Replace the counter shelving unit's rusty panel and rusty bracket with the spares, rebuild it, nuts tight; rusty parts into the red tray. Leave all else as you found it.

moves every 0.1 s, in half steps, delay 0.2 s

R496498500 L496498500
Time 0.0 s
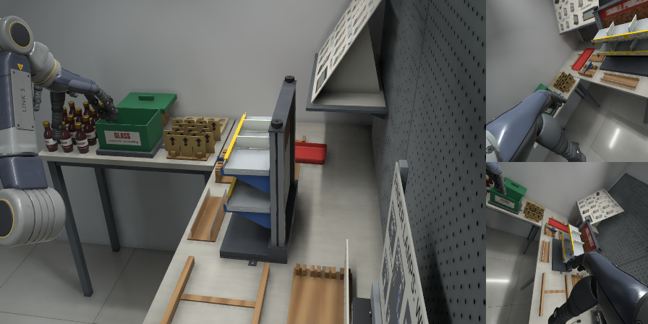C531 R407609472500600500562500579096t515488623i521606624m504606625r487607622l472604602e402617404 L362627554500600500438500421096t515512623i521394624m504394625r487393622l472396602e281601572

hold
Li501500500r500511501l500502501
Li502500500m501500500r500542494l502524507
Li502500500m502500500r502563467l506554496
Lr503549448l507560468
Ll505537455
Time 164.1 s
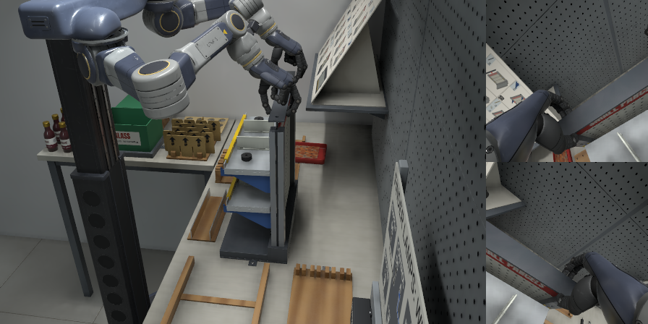C531 R513628525501600499598499481035t515522624i524572625m506572625r490543556l478542551e453586459 L525628584501600500402501519035t515481624i524430626m507430625r490458556l478458551e492590667

R496512502t502521495i499491499m499490497 L498510500500502500500
R496512502t502522494i499490498 L496512500
R498514500m500489496 L496514500
R498516500m500489497 L496516500
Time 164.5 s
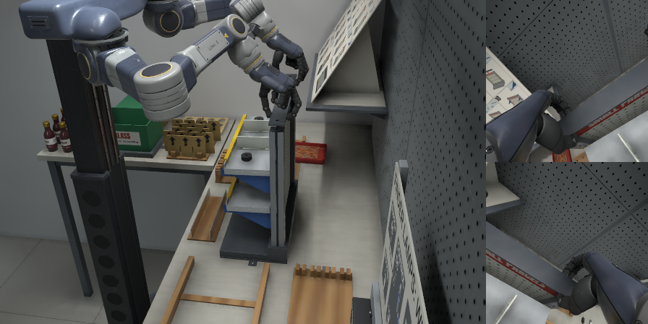C531 R513631525501600499598499480035t515522624i524572625m506572625r490543556l478542551e453588459 L526631584501600500402501520035t515481624i524430626m507430625r490458556l478458551e491592667

R498516500 L498514500
Rt502521495i499491498m499490497 L498508502
R496502502
L496500502
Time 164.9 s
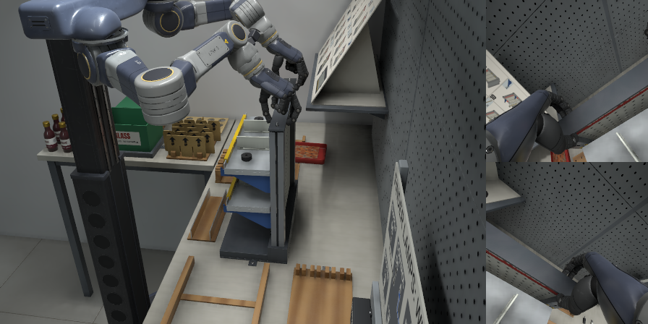C531 R514635525501600499598499480035t515522624i524572625m506572625r490543556l478542551e453590459 L526634584501600500402501520035t515481624i524430626m507430625r490458556l478458551e491594667

Rt502520495i499492498
hold
hold
Rt501510498i500496499m500495498 L498498500t501494499i499503499m500503499
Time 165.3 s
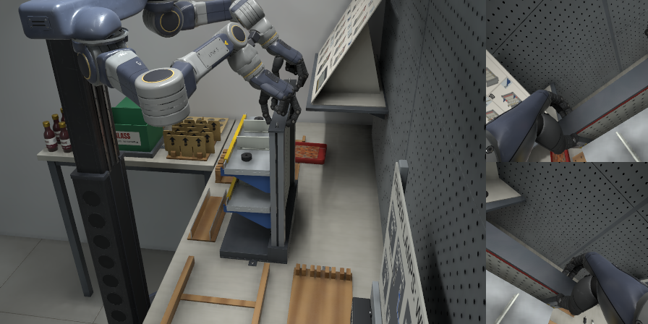C531 R513635525501600499598499480035t515522624i524572625m506572625r490543556l478542551e453590459 L525634584501600500402501520035t515481624i524430626m507430625r490458556l478458551e491594668

Rt500500501i500500501m500499500 Lt501500500i500501500m500501500
R498498500t500498500i500501500m500501500 Lt500502500i500499500m500498500
Rt500498500i500503500m500503500 Lt500502500i500497500m500497500
Rt500497500i500504500m500504500 Lt500503500i500496500m500496500
Rt500493500i500507500m500507500r500499502l500499501 Lt500507500i500490500m500491500r500501502l500501501
Ri500505500m500505500r501497503l500499503 Lt500505500i500492500r500503503l501502505
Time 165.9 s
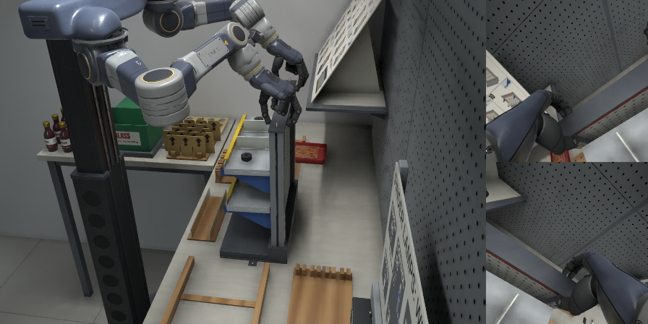C531 R513635525501600499598499480042t515519625i524575625m506575625r490543556l478542551e453590459 L526634584501600500402501520042t515484625i524427626m507427625r490458556l478458551e491594667

Rr500498506 Lt500501500r500501506l500501504
Rt500499500r500499504l501499506 Lr500501504l501502504
Lr500500503l501501504
R496490500r500500502l500500503 L496490500r500500502l501501504
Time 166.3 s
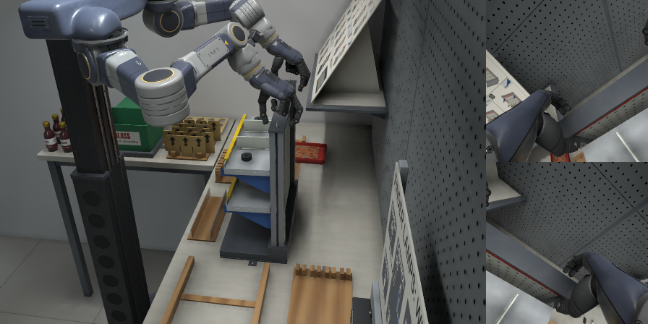C531 R514635525501600499598499480052t515513625i524580625m506580625r490540561l478540555e453590459 L526634584501600500402501520053t515488625i524419626m507420625r490460561l478460555e491594667

R496472500r500500502l500500502 L496472500r500500502
R492462501500496500500t500502500i500499500m500499500r500500504l501499502 L484462503500498500500t500495500i500505500m499505500r500500503e504472496
R486460503500488500500t501514498i499493500m500493499r500500502l501499500 L464462506500494500500
R474470504500478500500t500503500i500497500m500496500r500500502l501500500 L435476512500492500500t500499500i500501500m500501500r500500502
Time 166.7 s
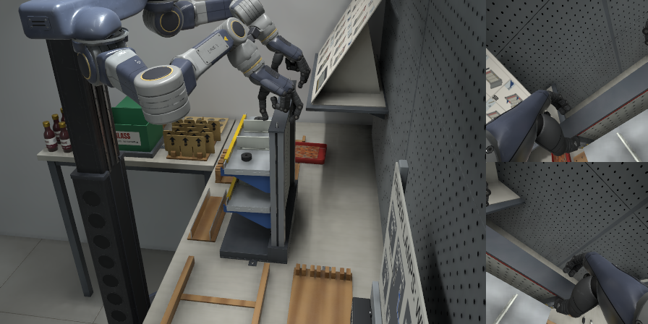C531 R513630525501600500598499481052t515513625i524580625m506580625r490540564l478539559e452588459 L524629584501600500402501519051t515486625i524420626m507421625r490460564l479461559e491591667

R463488508500470500500t501510499i500494500m500494499e467504478 L411494514500488502500t500490498i499505499m500504499r500499500
R457500507500466500500t500497500i500499500m501500500e461508477 L409524514500486502500t500498500i500501500m500501500r500500501
R457502507500464500500 L425558511500486502500t500493499i500505499m500504499r500500499e509514491
R459502507500464500500 L453580507500488502500t500503500i500499500m500499500r500500501
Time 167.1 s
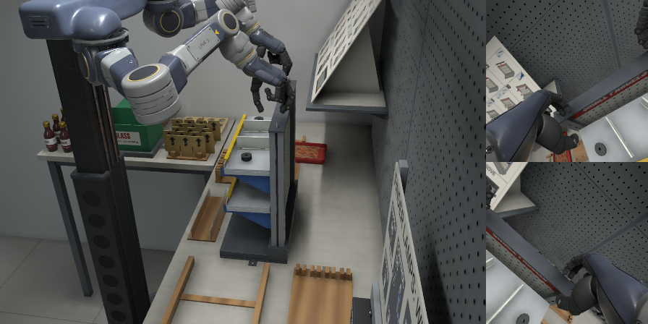C531 R506626526501600499600499502036t516523624i524574625m506574625r490540566l479539559e446587455 L508629587501600500401501511038t515478624i523426625m506425625r490460566l479461559e492589667

R461502507500464502500 L482592503502490500500t500503500
R461502507500464502500 L498586500502492500500
R459502507500464500500 L502564500500494500500e500530494
R461508507500464500500 L498536502e498514500
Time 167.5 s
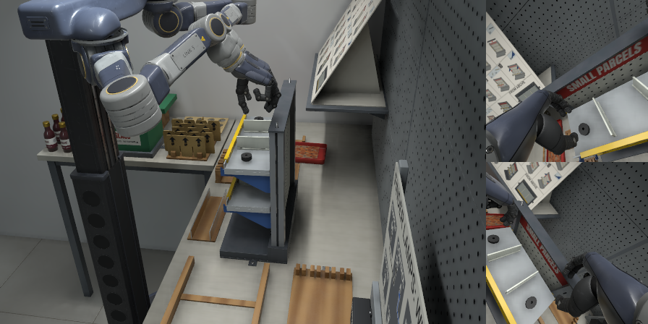C531 R498627528501600499596499529042t515518624i523575625m507575625r490540566l479539559e438592451 L503647587501600500400501503041t515481624i524425625m506425625r490460566l479461559e493597665

R466514506500464502500 L496512502e498506500
R476528504500464502500
R488544503500464500500
R498556500500464500500 L500500500
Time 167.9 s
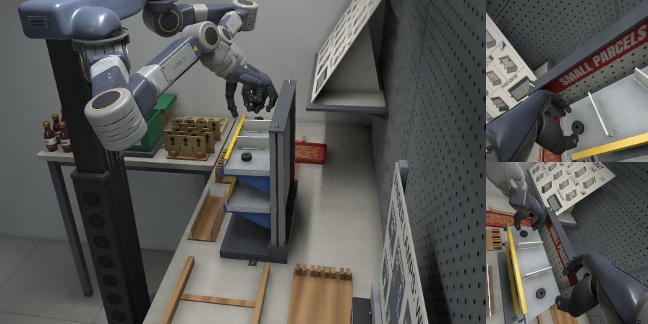C531 R491630529500600500584500555042t515518624i523575625m507575625r490540566l479539559e430598449 L503652588501600500400501502042t515481624i524425625m506425625r490460566l479461559e492599665

R502560500500464500500
R502560500500464500500
R502558500500466500500e495532508
R500550500500470500500
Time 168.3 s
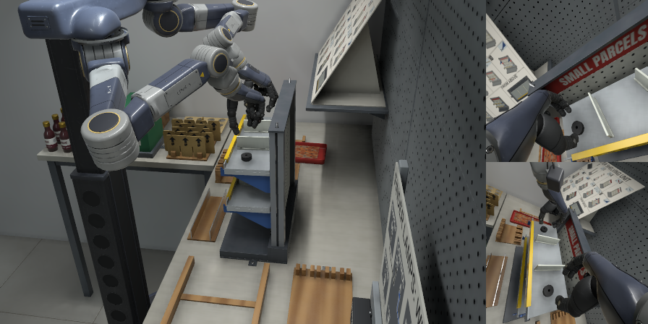C531 R492644529500600500566500575042t515518624i523575625m507575625r490540566l479539559e427609450 L503652587501600500400501502042t515482624i524425625m506425625r490460566l479461559e492599665

R500536500500478500500
R500520500500488500500
R498508502
hold
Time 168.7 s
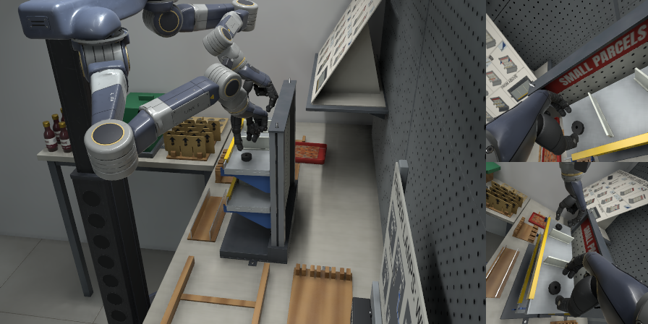C531 R492652529500600500552500585042t515518624i523575625m507575625r490540566l479539559e427614452 L503652587501600500400501502042t515482624i524425625m506425625r490460566l479461559e493599665

hold
R498498500
R498506500 L496506502
R498518502500498500500 L496520502
R498528502 L496530504500500502500
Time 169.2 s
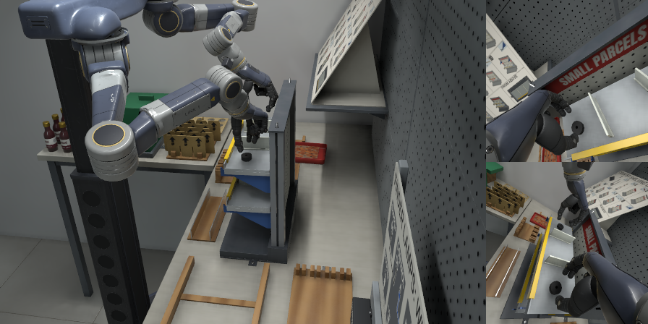C531 R492652529500600500552500585042t515518624i523575625m507575625r490540566l479539559e426614452 L503652587501600500400501502042t515482624i524425625m506425625r490460566l479461559e492600665

R498532502 L496532504e496510500
R496530502 L496530502
R496526500498500498500 L496526502
R498518502 L496518502
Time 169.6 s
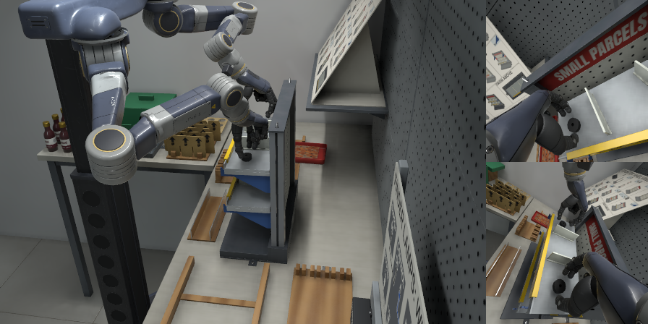C531 R492659529500600500551500586042t515518624i523575625m507575625r490540566l479539559e425618453 L502659588500600500400500502042t515482624i523425625m506425625r490460566l479461559e492602665

hold
hold
Rt500503500i500496500m500496500 Lt500496500i500504500m500503500
Rt500510500i500495500m500490500 Lt500495500i500510500m500510500
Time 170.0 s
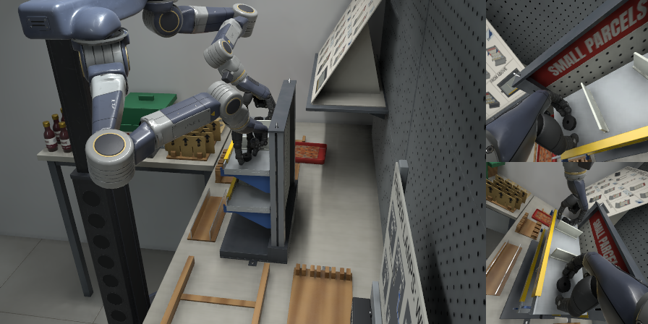C531 R492662529501600500551500586042t515518624i523575625m507575625r490540566l479539559e425619453 L502662588500600500400500502042t515482624i524425625m506425625r490460566l479461559e491604665

Ri500495500m499495500 Li500504500
Rt500503500i500495500m499495500 L498500500t500497500i500505500m500504500
Ri500498500m499500500 Lt500497500m500502500
Rt501508498i500495499m500494499r500500499l500500499 Lt500497500
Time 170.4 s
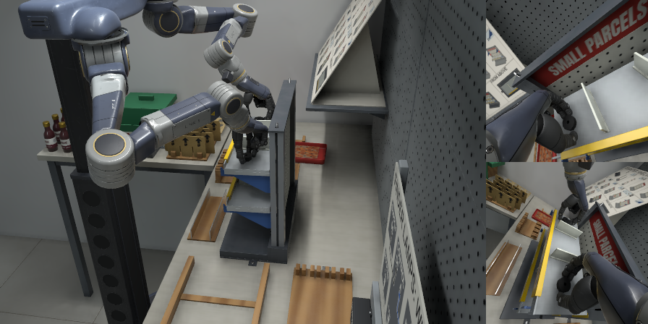C531 R492662529501600500551500586027t515527624i523569625m506568625r490540566l479539559e425619453 L502662588500600500400500502029t515477624i524432625m506433625r490460566l479461559e491604665

Rt500502500i500498500m500498500r500500501l500500501 Lt500497500
Rt500509498i500495499m500496499r500500499l500500499 Lt500495499i500503499m500502499r500500499
Rt502521493i499488496m500491496r500500497l500500498 Lt501483495i499509497m500508497r500500497l500499498
Rt503528490i498485495m500488495 Lt502473491i498514496m499513495l500500497
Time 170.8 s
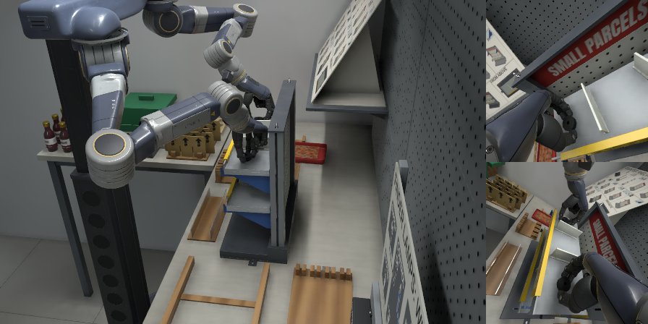C531 R492662529501600500551500586024t515527624i524567625m506565625r490540566l479539559e425619453 L502662588500600500400500502025t515474624i524434625m506434625r490460566l479461559e491604665

Rt503523492i498487496m500490496r500500497l501500497 Lt502475491i498512496r500500497l501500497
Rt502521493r500500497 Lt502477493i498512497r500500497l501499498
Rt502517494i498489497m500493497l501501498 Lt502480494i499510497m500511496r500500497l501499498
Rt502513496i499491498m500494498r500500497l500501498 Lt501483495i499509498m501509497r500500497l500500498
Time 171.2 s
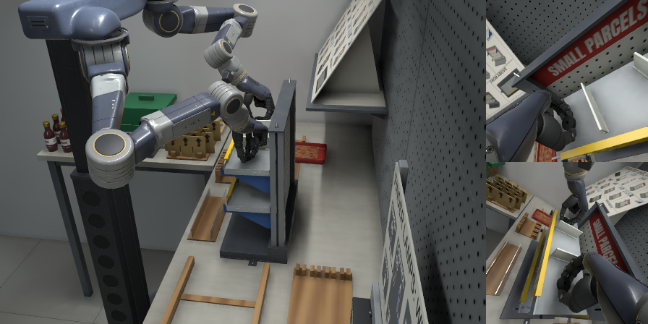C531 R492662529501600500551500586020t515530623i524566625m506564624r490540562l479539556e425619453 L502662588500600500400500502020t515471623i523436625m505435624r490460563l479461556e491604665

Rt501510497i499493498m500496499l500500498 Lt501487496i499506498m501506498r500500497l500500498
R498496500t501507499i499494499m500498500r500501497l500500498 L498496502t500493498i499503499m500504499l500500498
R498482500t501506499i499495499l500501498e506484494 L498480502t500496499i500502499m500503499r500499497l500499498
R496462500t501505499m500498500 L498460500t500497499m500502499r500499498
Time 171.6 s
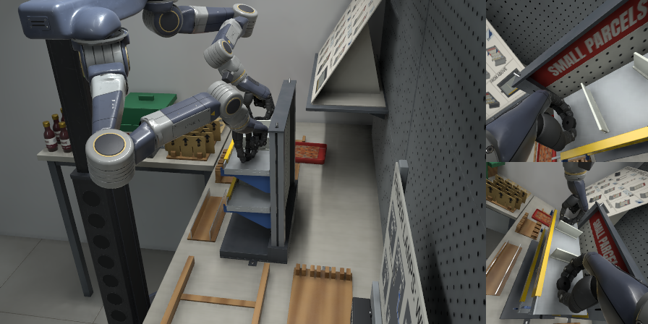C531 R492662529501600500551500586021t515529623i524566625m506564625r490540559l479540554e425619453 L502662588500600500400500502021t515472624i523436625m506435625r490460559l479460553e491604665

R498438502t501504499i499496499m500499500r500501499 L498438500t500494499m500504499r499499499l500499499e506470498
R498420502t500503499i499497499m500500499 L498422502t501490498i499504499m500505498r499498499e506458498
R498414502t500502500r500501501l500500501 L498414502t501485496i499506498m500507497e506456500
R500414500t500504499r500500502l500499502 L502412502
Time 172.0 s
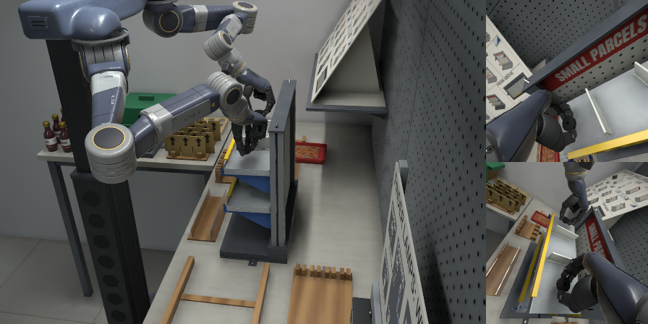C531 R492652529501600500551500586022t516528624i524566625m506564625r490541557l478541552e427612451 L502652588500600500400500502023t515473624i524436625m506435625r490459557l479459552e492598665

R511416491t501508498i500495499m500498500e520452495 L518416507i499507499r500499499l500499499
R525420480t502513496i500494498m500496499r499500500l501500500 L535422512t501487497i499506499m499507498
R547434463t502513497i499493499m499495499r499501498l500501498 L559436520500498500500e476442532
R561450452i499492498 L576452527t501489497e472454532
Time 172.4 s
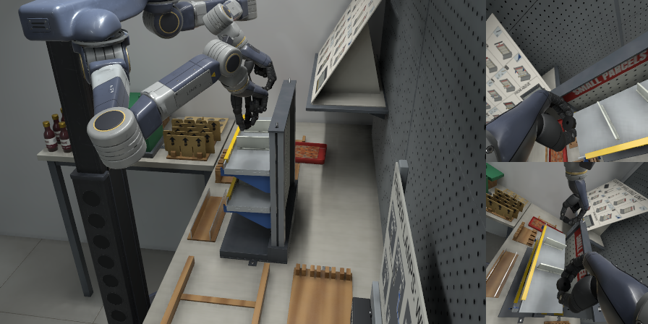C531 R494633527501600499551500586022t515528624i524566625m506564625r490542559l478540554e432602450 L505633589500600500400500502021t515472624i524436625m507435625r490457556l478458551e492589667

R561468454r500501498 L576468525t501491498i499504499m500505498e480488525
R553484463t501509498i499493498m500496499 L563484518t501493499i499503499m500504499e489502515
R538504476t501507498i499495498m501498499l500501499 L545504511t500495499m500503499
R523516489t500505499i499496499m501499500 L526516502t500495499i500502499r500500501l500501501
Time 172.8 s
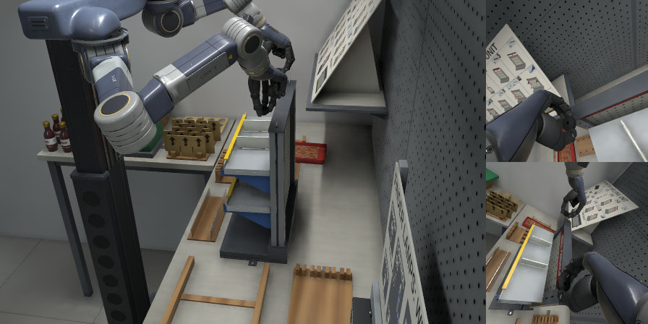C531 R507623518500600500551500586021t516529624i524566625m506564625r490543557l478541552e438598452 L521624594499600500400499501022t515473624i524436625m506435625r490457556l478458551e487583672

R508512497t500503499i499497499m501500500r500500501l501500501 L508512499t500496499i500501500m500502499r500501502l501501502
Rt500504499i499496499 L498504500t500497499r500501503
Rm500499499r500499502l501499502 Ll501501502
Rt501507499m499498499 Lt500495499i500502499m500503499
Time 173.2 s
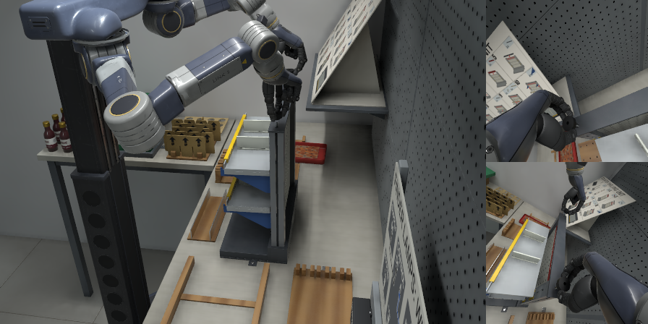C531 R512626515500600500551500586023t516528624i524566625m507564625r490543557l478542552e439599452 L527626594500600500400500501023t515473624i524436625m506435625r490458557l478459552e487585672

Rt501509498i499494499m499497499r500500499l500500499 L498500500t500492499i500504499m500504499
R500506500t501510498r500501498 L500506500t500491498i499504499m500505498r500500498l500499499
R502514500t501509498 L498512498t500490498i499504499r500499498l500499498
R500514500t501507498m500498499 L498512500t500492498i499503499r500499498
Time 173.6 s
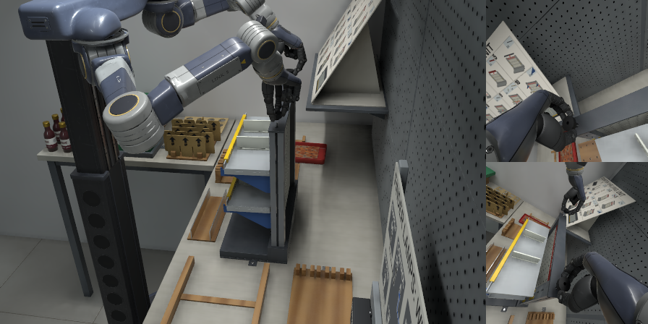C531 R512626515501600500551500586022t516528624i523566625m506564625r490542557l478541552e439600452 L527626594500600500400500501022t515473624i524436625m506435625r490458559l479460553e487585672

R498512500t501505499i500495499m500499500 L498510500t500494499m500503499
R496512502t501504499i500496499 L496510502t500495499i500502499
R496512502t500503499m501500500r500500501l501500501 L496510502t500495499i500502500l500500501
Ri499497499r500499502l501499502 L498506502t500496499i500501500r500501501
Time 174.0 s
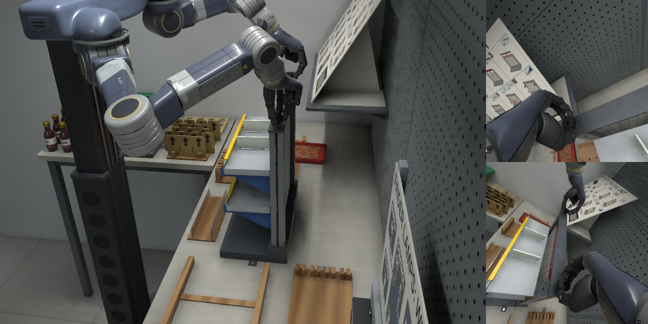C531 R512629515501600500551500586022t516528624i524566626m506564625r490543557l478541551e439602453 L527629594500600500400500501022t515473624i523436625m506435625r490457557l478459552e488587672

Rt500503500r500499503 L498502500
Rt501506499i499496499m500499500l500499502 Lm500502499r500501502l501501501
Rt501510498i499494499m499497499r500500499l500501500 Lt500497499l501501502
Rt501507498i500496499m499498499l500501499 Ll500500501
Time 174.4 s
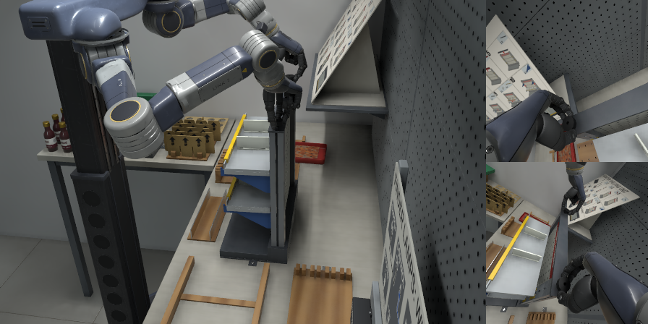C531 R512630515501600500551500586023t516528624i523566625m507564625r490542559l478540554e439602453 L527630594500600500400500501023t515473624i524436625m506435625r490458559l479459553e488587672

Rt500502500i500499500m500499500r500500499l500500499 Lt500499500i500501500m500501500r500500499l500499500
Rt500498500i500501500m501501500r500500501l500499500 Lt500501500i500499500m500499500l500499499
Rt500497500i500502500m501503500 Lt500502500i500498500m500498500
Rt500496500i500504500m500504500 Lt500503500i500496500m500497500
Rt500495500i500505500m500505500 Lt500504500i500495500m500496500
Rm500506500r500499503l501500502 Li500494500m500495500r500500502l500502502
Rr500498503l500500503 Ll500502503
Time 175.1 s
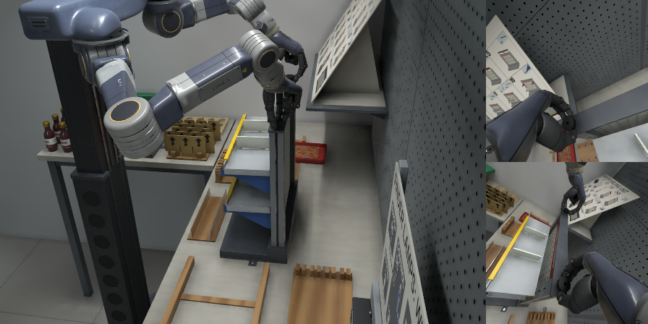C531 R512630515501600499551500586029t515524624i524569626m507567625r490542559l478540553e439602453 L527630594500600500400500501029t515476624i524433625m506432625r490458558l478459553e488587672

Ri500501500r500498503l500500503 Lr500503504l500501502
Rr500499503l500500503 Lt500501500i500499500r500502504l500500502
R498500500500494500500 L498500502500494500500
R496500502500462502500r500500502e525498512 L498500502500456500500r500500502l501500502
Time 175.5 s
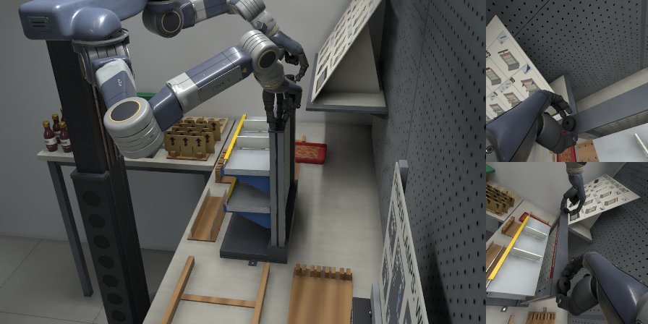C531 R512630515501600500551500586036t515521624i524572626m507573625r490540563l478540556e439602453 L527630594500600500400500501036t515479624i524428625m506428625r490460562l478460555e488587672

R496500502500428502500l500500501 L496500502500416500500t500496500i500504500m500504500r500499503l501501503e551464423
R498500500502412500500r500501501 L498500498500398500500i500505500e548424405
R498502500502410500500t500504500i500495500m500496500r500501501l501499502 L500500498502394500500t500496500i500505500m500504500e533398398
R498500500500410500500t500505500i500494500l501499501 L498498500502392500500t500496500i500504500m500504500e517400399
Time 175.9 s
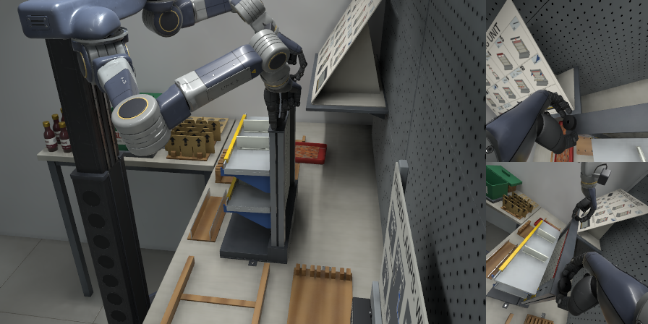C531 R512630516500600500517500599037t515521624i524572626m507573625r490539565l478540558e447602457 L526631594499600499408499460032t515477624i524430625m506430625r490460565l479461559e496579659

R496498502498408500500i500494500m500496500e573462551 L496494502500400500500t500501500i500501500m501500500e512440415
R494498504498408500500t500504500i500499499m500496500e565438550 L496494504500438498500t501491498i499505499m500504499r500500499l500499499
R496496504500416500500t500503499i500496499m500499500e555426550 Lt502481494i498510497m500510496r500500497l500500498e505500484
R498496504500448500500t501514496i499492498m499494498r500500498l500500498 L496498504500498500500t503474491i498514496m499514495l501500497
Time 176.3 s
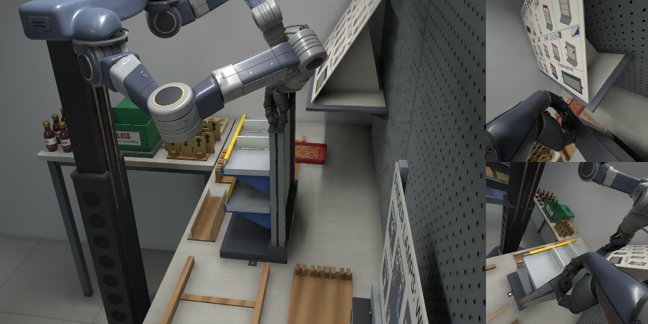C531 R512631515500600500449500586028t515526624i524568626m507569625r490540566l479539559e462594467 L527631593500600500460500408027t515474624i524433626m506431626r490460566l479461559e498565642

Rt502524492i498487497m499490496r500500497 Lt502476492i498512496m499511496r500500497l501499497
Rt501521493i498489497l501500497 Li498512496r500500497l501499497
Rt501521493i498488496m500490496r500500497 Lt502479494r500500497
Rt501519494m500490497r500500497l501501498 Lt501482495i499510497m501508497r500500497l500500498
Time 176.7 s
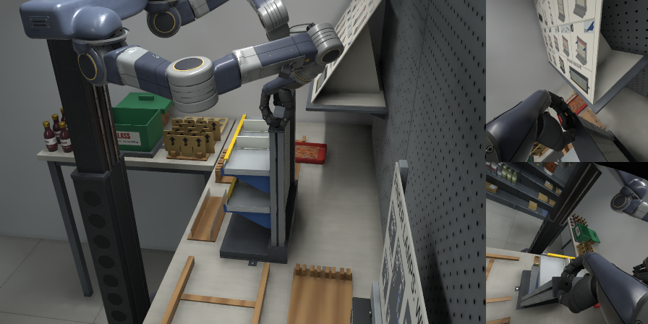C531 R512631515499600500425499566021t516529623i523565625m506566624r490540564l479539558e466588471 L527631594500600500463500407021t515471623i523435625m505435625r490460562l479460556e498565642

Rt500517495i499489497m500491497r500500497l500500498 Lt501486496i499508498m501506498r500500497l500500498
R496498504t500516496i499490498m500493498r500500497l500500498 Lt500490498i500506499m500505499l500500498
Rt500513496i499492498m500494498l500500498 Lt500493498i499504499m500503499r500499498l500499498
R496500504t499511497i499494498m500496498r500501497l500501498 Lt500495499i499503499m500502499
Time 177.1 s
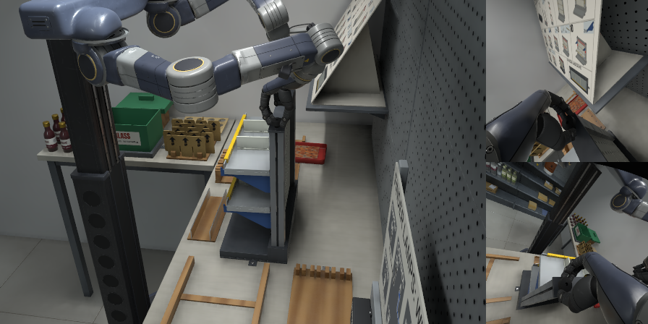C531 R512631515499600500425500566021t516529624i524564625m506565625r491540560l479540555e466588471 L527631594500600500463500407022t515472624i524435625m506434625r491460559l479460553e498565642

Rt499508498i499496499m500498499l500501498 Lt499497499r499499499
Rt499506499i500497500m500499500r499501498 Lm500502499r499499500l500500501
Ri500497499r499501499l500501499 Lt500494499i500505499m500504499
R496500502500524500500t499506499r499502499e483478485 L496500502500526500500t500489497i499507498m500505498r500499500
R496500502500572500500t499504499i499498499m500499500r500502500e451476453 L496500502500572500500t500487497m500506498r500499499l500499499e487506549
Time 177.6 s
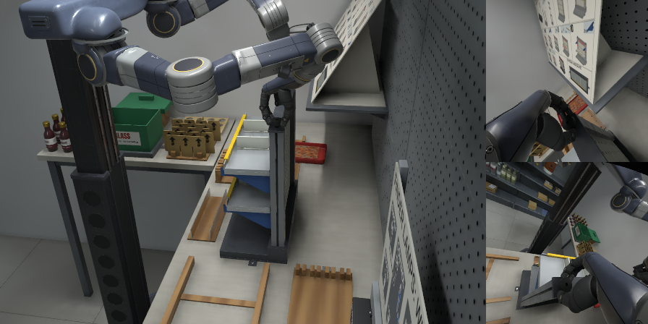C531 R512631516500600500425500567023t515527624i524564625m506566625r490541557l479541552e466588471 L527631594500600500463500407024t515472624i524434625m506433625r490459558l478459552e498565642

R496500500498604500500r500501501l500500501 L496500502500604500500t500488497e480530583
R496500500500614498500t502504499r500500502 L496500502500612500500r500499499e471550602
R498500500500616498500t502505499i500497500m500497499e408504440 L496500502498614500500t500489497r500499499e457560607
R500498500500616500500t503508498i500496499r500500499 L498500502498616500500t499490497m500505498
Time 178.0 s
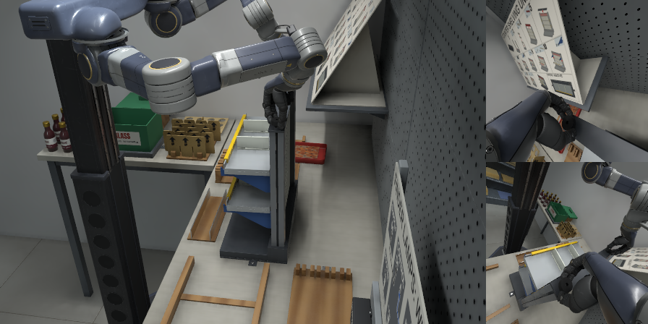C531 R511631516500600499483501599023t513528624i524564625m506567625r490543557l478541552e451585458 L527631594500600500413500451022t515472624i524434625m506434625r490458557l478458551e494570658

R500498502502608498500m500496499l500500499e418462466 L498498502498608500500
R498500502502594498500t502509498i499495499e437448482 L498498502498592498500m500504499
R498500500500582500500i499496499e461474489 L498498502498582498500m500505498
R498498500500578500500t502508498r500501499e478498493 L500498502498578500500t500489497
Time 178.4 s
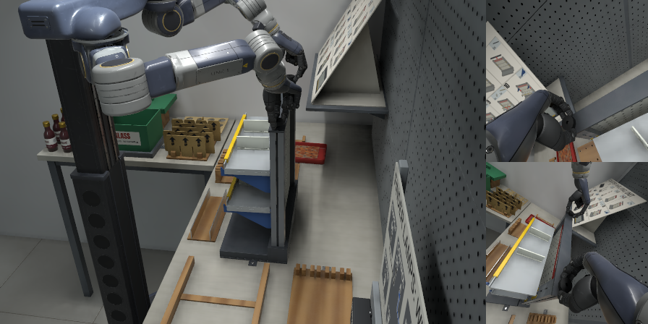C531 R511631516499600500559501581022t514528624i524564625m507566625r490542557l478541552e434578451 L526631594500600500404500528022t515472624i524435625m506434625r490457556l478458551e481580678

R498498500500578498500t502507499e496510498 L500498502498578500500
R498498500500578498500t502506499e514526501 L500498500498576500500i499507498
R498498500500580500500i499497499m500497499r500500501e536528508 L500498500498578500500t499488497
R500498500500586500500t502505499m500498499r500499501l501500501 L500498500500584500500e519542485
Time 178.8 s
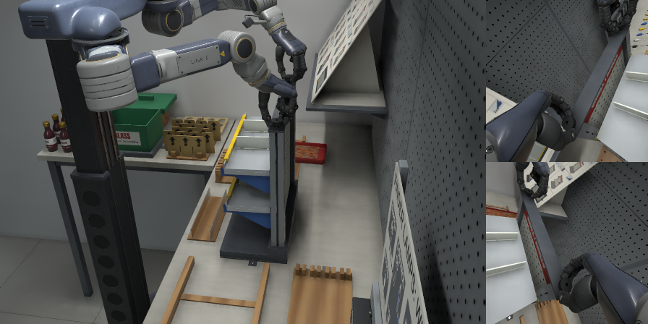C531 R511631516500600500594500534022t514528624i524564625m507566625r490543556l478541551e432580450 L527631594500600500436500577022t516472624i524435625m506434625r490457556l478458551e475588684

R500500500500590500500t502503500i499498500r500499502l501499502 L500498500500590500500e534534470
R498500500500598500500r500499503l501499502 L498498500498598502500
R498498500500606500500l501499502 L498498500498606502500e562518436
R498500500500612500500t501502499m500499500r500499502l500500502 L498498498500612502500
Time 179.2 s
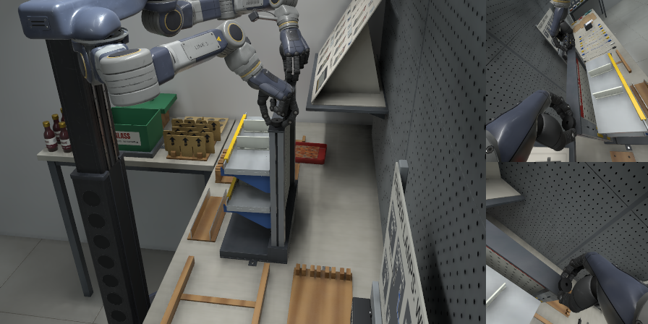C531 R511631516500600500595500467023t515528625i524565626m507567625r490542558l479540553e445576456 L527631594501600500498500600022t515472624i524435625m506434625r490457556l478458551e482596678

R498500500500614502500r500499502l500500502e590474586 L498498498500614500500e568488410
R496500500500614502500t501501500i500499500r500499502e572450593 L496498496500614502500t499489497m500505499e565470404
R494498500498610502500e554446588 L496498498502610502500t499492498i499505499m500504499e554438407
R494498500498576500500t500501500m500499500r500500499e532470558 L496496498500576500500t500497499i500502499m500502499e534440436
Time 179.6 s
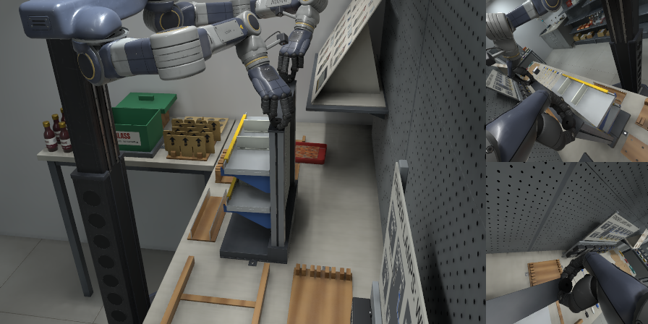C531 R512631516500600501537501407023t515527624i524564626m507567625r490541561l478540556e464568473 L527631594500600499574500567022t515471624i524435625m506434625r490457556l478458551e495594661

R494498500500534500500t500499500i499500500m500501500l500500499 L496496498500534500500t500501500i500499500m500499500e512464469
R494498502502512500500t500498500i500502500m500502500 L494498500502514500500t500502500i500498500m500498500
R494500502500502500500t500497500i500504500m500503500 L494498500502504500500t499503500i500497500m500497500e503486490
R496500500500460500500t500496500i500504500m500504500 L496498500500460500500t500504500i500496500m500496500e486492529
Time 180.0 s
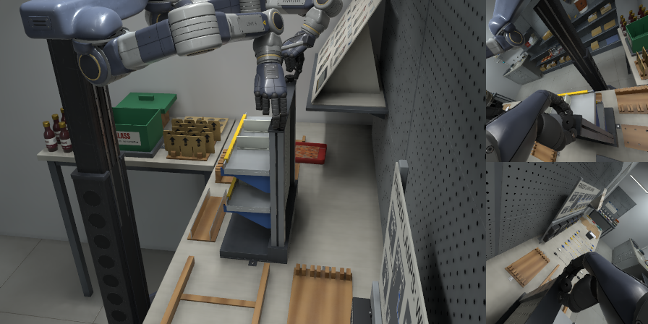C531 R512631516500600500502500400026t515526625i524566626m507569626r490541561l478540555e468564481 L527631594500600499593500536026t516473624i524432625m506432625r490457556l478458551e499585653

R498502500500412500500t500496500i499507500r500500502l500500502e461508447 L496500500500412500500t500505500i500496500m500496500r500500503l500500502
R496500502500388500500t500497500e445536420 L496500502500388500500t500504500r500502506l501502505
R494498502502384500500i500503500e432562407 L496498502500382500500r500501504l500501503
R496496498502386498500r500500502l500500502e418564410 L496496500498384500500i500499500r500503504l501502504
